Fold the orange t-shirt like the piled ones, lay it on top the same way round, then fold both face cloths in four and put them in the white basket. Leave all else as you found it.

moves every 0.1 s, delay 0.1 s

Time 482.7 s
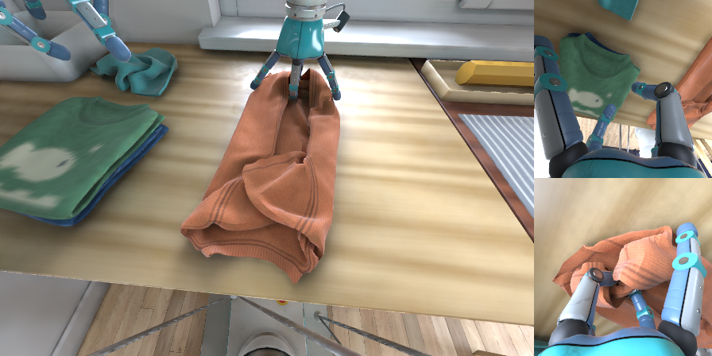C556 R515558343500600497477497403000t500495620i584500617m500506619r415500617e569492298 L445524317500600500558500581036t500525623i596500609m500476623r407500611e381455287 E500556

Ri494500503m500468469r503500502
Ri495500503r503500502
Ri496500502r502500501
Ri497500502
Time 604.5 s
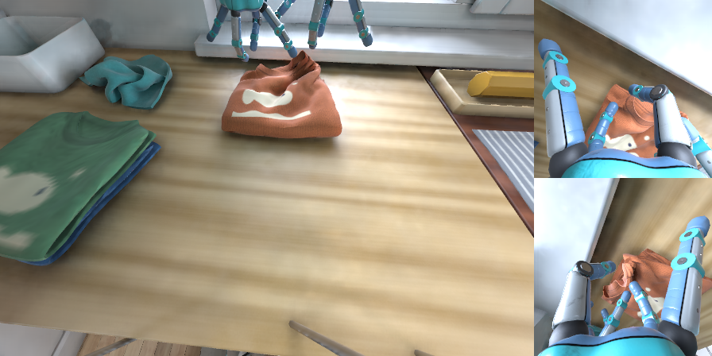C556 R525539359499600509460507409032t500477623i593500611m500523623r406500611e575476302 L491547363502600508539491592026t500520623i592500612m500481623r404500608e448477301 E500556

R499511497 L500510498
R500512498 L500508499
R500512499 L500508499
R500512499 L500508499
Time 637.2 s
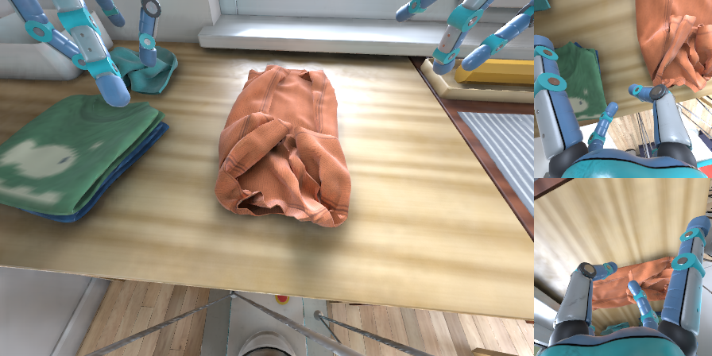C556 R549524303492600501406493467026t500480624i593500611m500520623r407500612e623469281 L464524304507600499591494541026t500520623i596500609m500481623r405500610e390454293 E500556

R499499500
R495500500500501499500
R490502500500502499500
R484503500500503499500
R480505500500504499500
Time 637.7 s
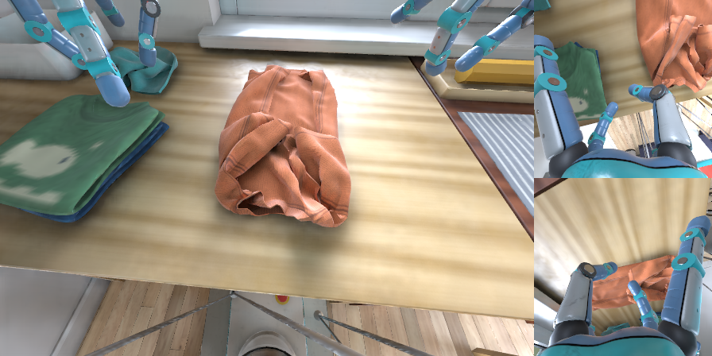C556 R547524303493600501405493468026t500480624i593500611m500520623r407500612e621470283 L464524304507600499591494542026t500520623i596500609m500481623r405500610e390454293 E500556

R477508501500505499500
R475510501500505499500
R475512500500505499500
R477513500500506499500
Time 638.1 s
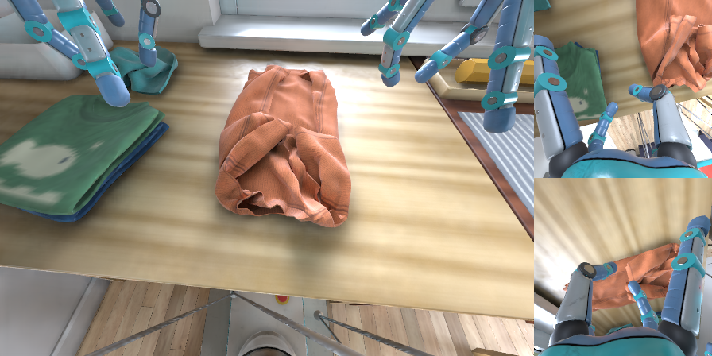C556 R537528304494600501403495475026t500480624i593500611m500520623r407500612e612474290 L464524304507600499591494542026t500520623i596500609m500481623r405500610e390454293 E500556

R480514500500506499500
R482515500500506499500t500499500
R485516500499505499500
R487517500499505500500
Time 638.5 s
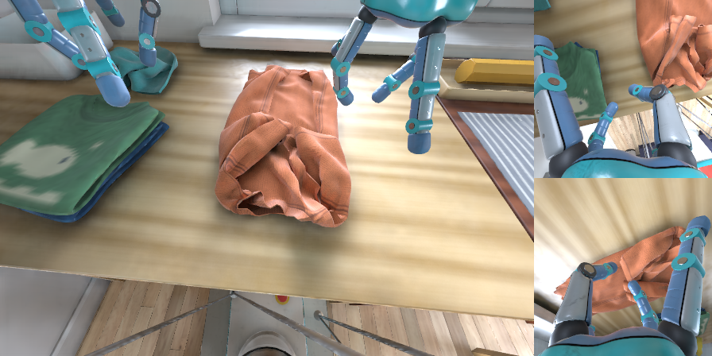C556 R528535304496600501401497483026t500480624i593500611m500520623r407500612e602479294 L464524304507600499591494542026t500520623i596500609m500481623r405500610e390454293 E500556

R489518499500504500500
R491519498500503499500
R492520499500502499500
R493523499
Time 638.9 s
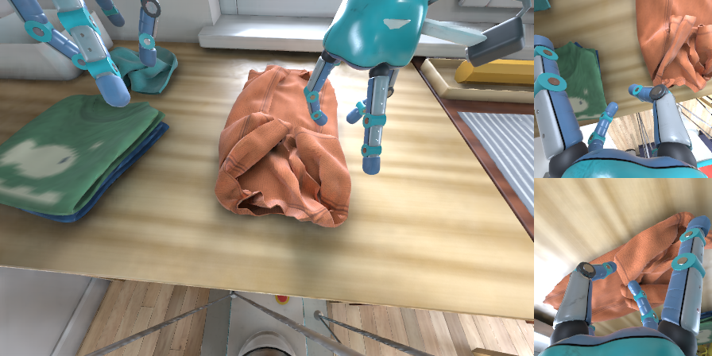C556 R524543304497600500401497489027t500479624i593500611m500520623r407500612e597485295 L464524304507600499591494542026t500520623i596500609m500481623r405500610e390454293 E500556

R495521499501501500500
R496519499501501500500
R498515499500501499500
R499511498
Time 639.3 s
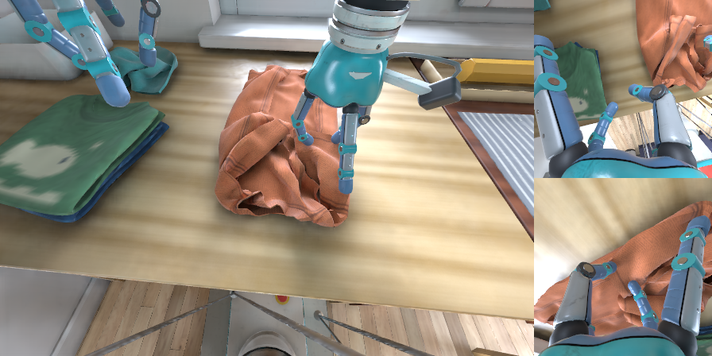C556 R521553304498600500400498491027t500479624i593500611m500520623r407500612e593490294 L464524304507600499591494542026t500520623i596500609m500481623r405500610e390454293 E500556

R500505499500501500500
hold
Rm500501500
hold
